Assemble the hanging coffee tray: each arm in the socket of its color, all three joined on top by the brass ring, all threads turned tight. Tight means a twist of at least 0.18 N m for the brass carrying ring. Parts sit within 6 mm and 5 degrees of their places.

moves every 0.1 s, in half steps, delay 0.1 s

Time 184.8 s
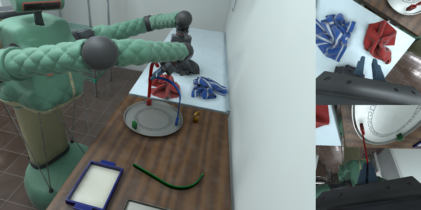C534 R503637511427567484522500402003e455574430 L542628568499600500400499500021e492609677

R497512497
R497514497
R497512497500500497500
R496510499e508510512
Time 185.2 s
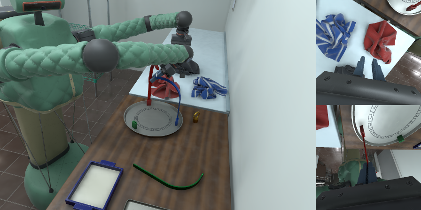C534 R503641510428567484522500402003e455576430 L542628567499600500400499500021e492609677

R494510500
R496514502
R496516499
R497514497
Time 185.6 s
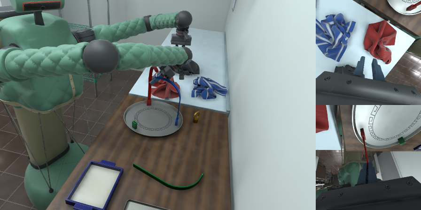C534 R503644510428568484522500402003e456577430 L542628567499600500400499500021e492609677

R496514499
R497516500e511520515
R497516500e511520515
R497514500e511520515
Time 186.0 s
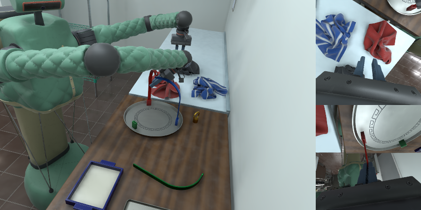C534 R503648510428568484521500402003e457579430 L542628567499600500400499500021e492609677

R498510499
R498502499500500503500
R496502499500500500500
R496502499
